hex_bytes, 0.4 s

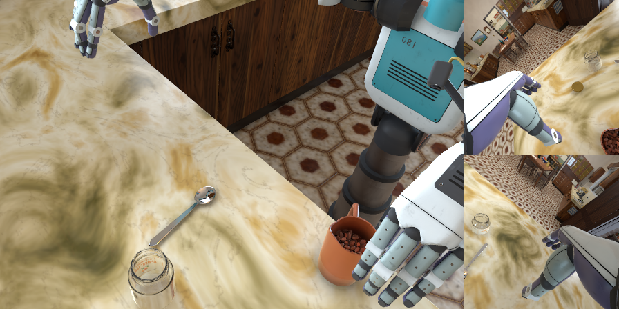R -154 337 553, 0 100 0, -75 0 -66, 93, tips 15 -10 122, 21 103 119, 4 105 123, -13 105 119, -28 101 98. L 204 374 220, 0 100 0, 75 0 66, 93, tips 15 10 122, 21 -103 119, 4 -105 123, -13 -106 119, -28 -102 98. Camera 658, 5 73 68, 100 -6 0

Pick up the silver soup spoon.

8008088068008008001948008008007CD80080080060A7B380063380D80D70D85A8007F9805800800800000800800800800800800800800800800800800800800800
